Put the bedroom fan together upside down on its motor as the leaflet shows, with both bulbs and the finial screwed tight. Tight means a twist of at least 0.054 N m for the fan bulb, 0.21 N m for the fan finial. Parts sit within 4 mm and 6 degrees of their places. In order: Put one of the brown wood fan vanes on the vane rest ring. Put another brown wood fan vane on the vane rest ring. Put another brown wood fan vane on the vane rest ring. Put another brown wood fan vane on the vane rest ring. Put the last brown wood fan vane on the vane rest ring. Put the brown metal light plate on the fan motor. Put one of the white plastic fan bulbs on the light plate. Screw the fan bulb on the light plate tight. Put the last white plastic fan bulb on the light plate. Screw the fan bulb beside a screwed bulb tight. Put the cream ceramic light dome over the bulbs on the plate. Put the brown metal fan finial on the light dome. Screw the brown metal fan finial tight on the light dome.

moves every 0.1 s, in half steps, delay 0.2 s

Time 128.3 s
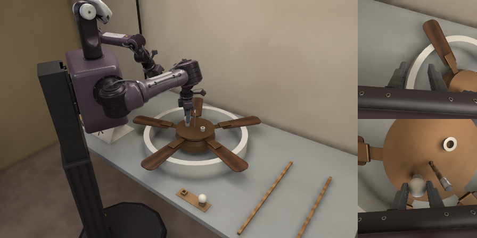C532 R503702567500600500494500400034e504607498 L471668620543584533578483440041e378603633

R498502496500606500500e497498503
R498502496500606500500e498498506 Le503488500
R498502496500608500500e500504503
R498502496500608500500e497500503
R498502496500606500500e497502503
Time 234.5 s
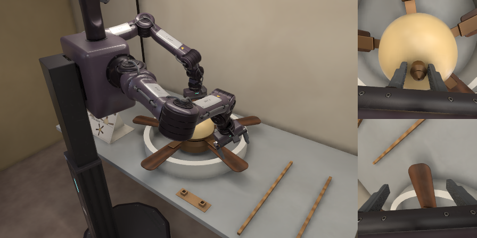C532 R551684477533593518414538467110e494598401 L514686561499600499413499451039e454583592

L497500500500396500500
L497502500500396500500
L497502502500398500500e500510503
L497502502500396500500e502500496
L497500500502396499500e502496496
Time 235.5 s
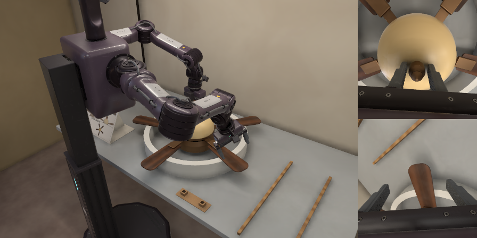C532 R551684477533593518414538467110e494597402 L514686561500600500580500441039e453590596

L497500500500396500500e504498492
L497500500500396500500e502498496
L496502501500396500500e502498496
L496502501500396500500e502496496
L497500502500396500500e502502499
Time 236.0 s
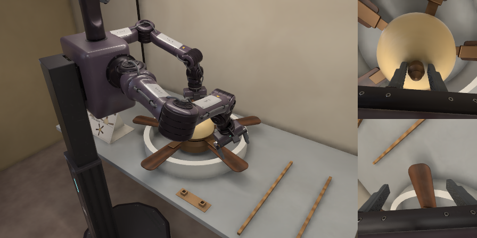C532 R551684477533593518414538467110e494598401 L514686561500600500593500536039e453590595

L497500500500398500500e502498496
L497502500500398500500e504500492
L497502500500424500500
L497500502500466500500
hold
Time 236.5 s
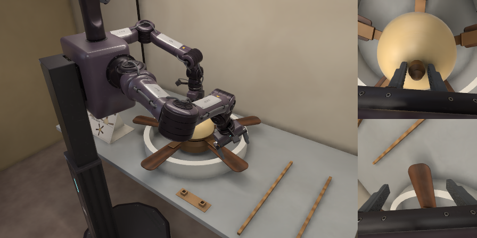C532 R551684477533593518414538467110e494598401 L514686561500600500529500596039e453591595

L497500500500500500461
hold
L497502500
hold
hold
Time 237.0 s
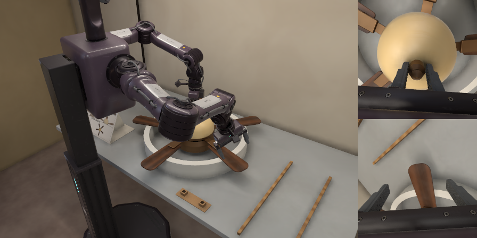C532 R551684477533593518414538467110e494598401 L514686561499600500526500597029e454591595

L497502502500528500500e504486492
L497502502500572500500
L497502502500598500500
L498502504499604498500e504466485
L498502504499604498500
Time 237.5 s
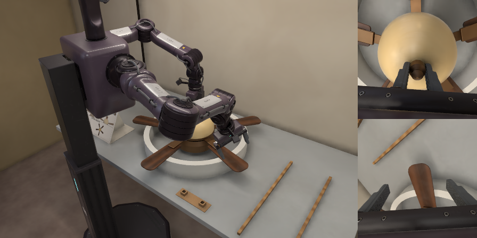C532 R551684477533593518414538467110e494597402 L514686560499600500566500575028e454587594

L498502504500604500500
L498502504500604500500
L501502504500606500500e502464479
L501502504499606498500e502474483
L501502504499604498500e501490492
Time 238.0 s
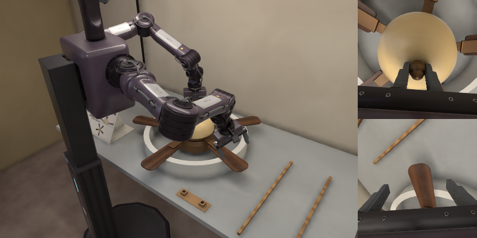C532 R551684477533593518414538467110e495598402 L513686560500600500599500486028e455579589

L501502504502604499500e501496494
L501502504500606497500e500496497
L502502503499606498500e502500499
L502502503499604498500e502502499
L502502503499604498500e500498497
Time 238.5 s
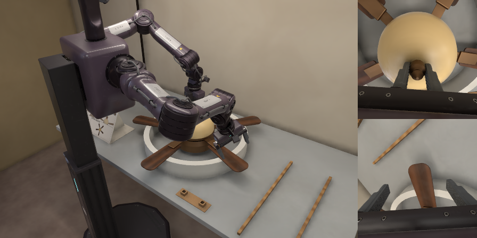C532 R551684477533593518414538467110e495598402 L513686561500600500542500409028e455577589

L502502503499604498500e500498497
L502502503499606498500e502500496
L503502500499606498500e500504503
L503502500499606498500e500504503
L503502500497604500500e500498497
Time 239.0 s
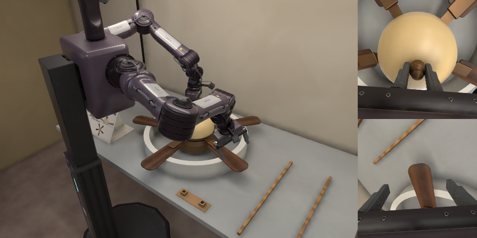C532 R551684477533593518414538467110e495598402 L513686561500600500447500415028e455577589

L503502500497604500500e502498496
L502502499497606500500e500500500
L500502500497606500500e502500496
L500502500498606501500e501496494
L500502500500606500500
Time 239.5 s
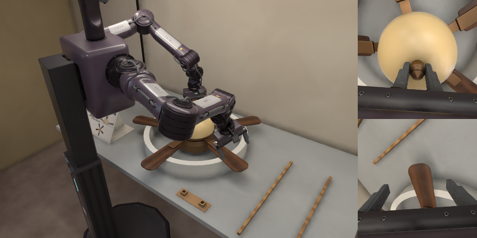C532 R551684477533593518414538467110e495598402 L513686561500600500400500499028e455577588

L500502500500604500500
L499502498500578500500
L497502500500536500500
hold
hold
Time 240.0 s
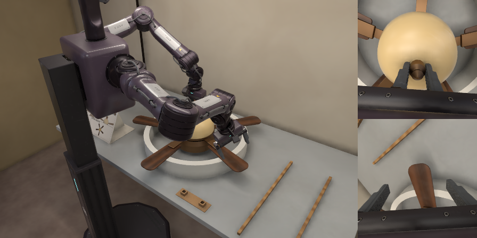C532 R551684477533593518414538467110e494598402 L514686561500600500426500567028e455573585

L497502500500500500510
hold
hold
hold
hold
L498502501500472500500
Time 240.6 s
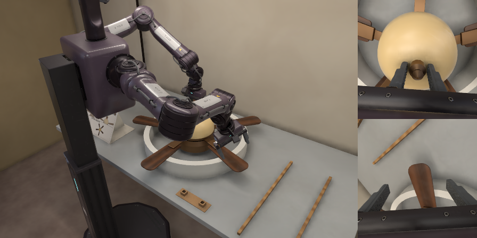C532 R551684477533593518414538467110e494598401 L514686561500600500426500568038e455573585

L497502500500430500500
L497502502500404500500
L497502502500396500500
L497502502500396500500
L497502502500396500500
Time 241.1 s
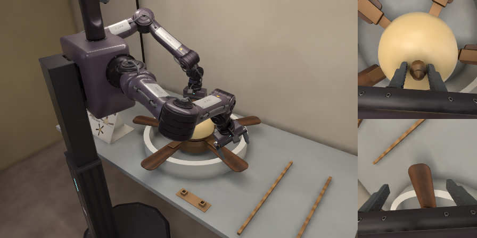C532 R551684477533593518414538467110e494598401 L514686561500600500402500519038e455578589

L497502500500396500500
L497502500500398500500
L497502500500396500500
L496502501500396500500
L496502501500398500500
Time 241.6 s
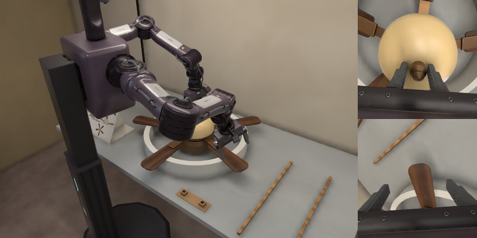C532 R551684477533593518414538467110e494598401 L514686561500600500431499428038e454587594

L496502501500398500500e500510503
L497504500500396500500e502502499
L497502500500396500500e502500496
L497502500500396500500e502496496
L497502500500396500500e504496492
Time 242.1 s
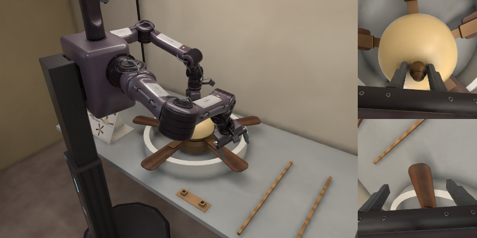C532 R551684477533593518414538467110e494598401 L514686561500600500524500403038e453590596

L496502498500396500500e504494492
L497502500500396500500e502496496
L497502500500396500500e502504499
L497502500500396500500e504502495
L496502501500398500500e502498496
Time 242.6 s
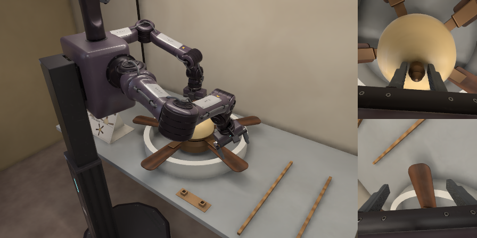C532 R551684477533593518414538467110e494598401 L514686561500600500595500467038e453590595

L497502500500398500500e502498496
L498502501500396500500e504500492
L497502500500396500500e504500492
L496502501500396500500e502496496
L495502504500396500462e502496496
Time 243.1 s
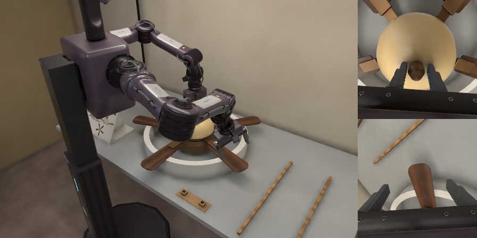C532 R551684477533593518414538467110e494598401 L514686561500600500579500561038e454590595

L497502502500422500500e502492496
L497502500500466500500
hold
hold
hold
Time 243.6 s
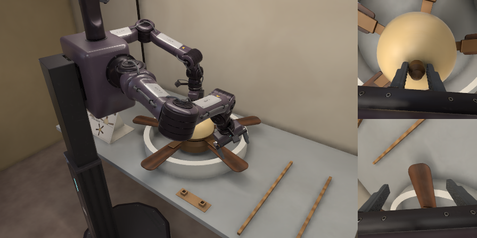C532 R551684477533593518414538467110e494598401 L514686561500600500526500597029e454589595

hold
L497502502500528500500
L497502502500570500500
L498502504500596500500
L498502504500604500500e506466481
L500502503500606500500
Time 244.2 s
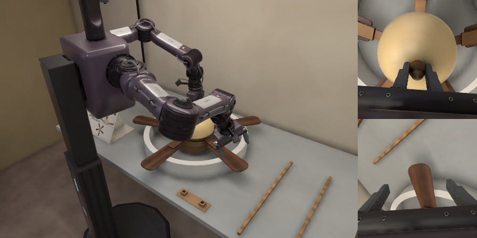C532 R551684477533593518414538467110e494598401 L514686561500600500557500582029e454586594

L500502503500606500500
L500502503499606498500e503466478
L500502503499604498500e503472480
L501504504502606499500e502486489
L501504504500606497500e500496497
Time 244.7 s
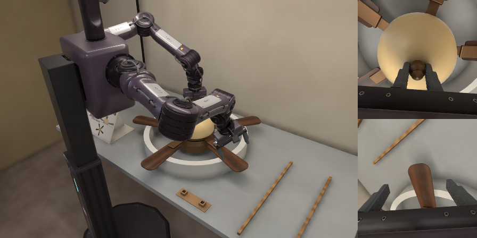C532 R551684477533593518414538466110e495598402 L513686560500600500600500496029e455578589

L501504504499604498500e502500496
L501504504499604498500e500500500
L501504502499606498500e502500496
L501504502499606498500e502500496
L501504502499606498500e502502499
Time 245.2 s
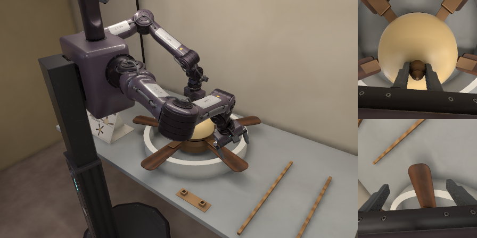C532 R551684477533593518414538467110e495598402 L513686561500600500551500414029e455577588

L501504502499606498500e501506502
L501504502499604498500e500504503
L501504502499604498500e502500496
L501504502499606498500e502500496
L501504502499606498500e502502499
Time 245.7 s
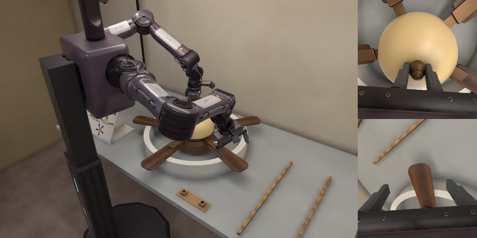C532 R551684477533593518414538467110e495598402 L513686561500600500456500410029e455577589

L501504502497606500500e502502499
L500504500498606501500e502500493
L500504500500606500500e502498493
L500504500500606500500
L500504500500608500500
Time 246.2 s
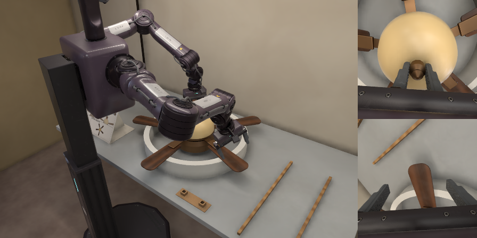C532 R551684477533593518414538466110e495598402 L513686561500600500401500488029e455577588

L499504498500608500500
L499504498500580500500
L497504500500538500500
hold
hold
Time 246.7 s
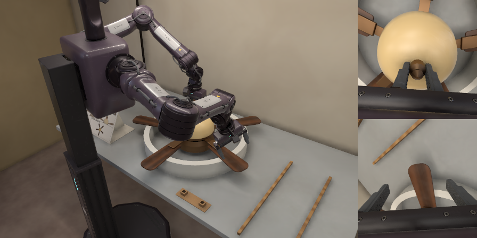C532 R551684477533593518414538467110e495598402 L514686561500600500424500565029e455571584

L497504500500504500510
hold
hold
hold
hold
hold
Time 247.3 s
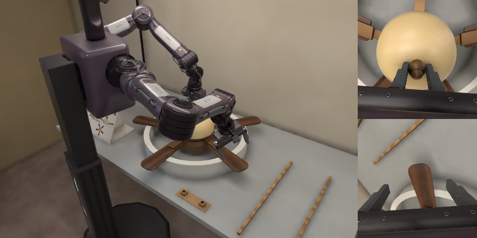C532 R551684477533593518414538467110e494598402 L514686561500600500426500567038e455571584

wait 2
L497494500
L496480498
L492458499500496497500
L482442499500488493527
L464438499499478486500
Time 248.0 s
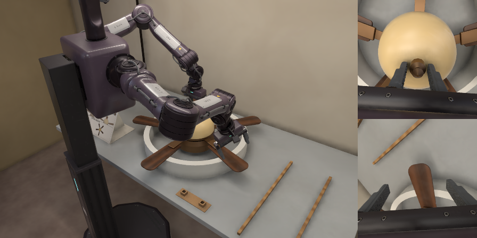C532 R551684477533593518414537467110e494598401 L513683561500600500426500567039e454568584

L449442498496470478500
L434454499495460469500
L424466499491450464500
L419472495486448461500
L418476494483450460500
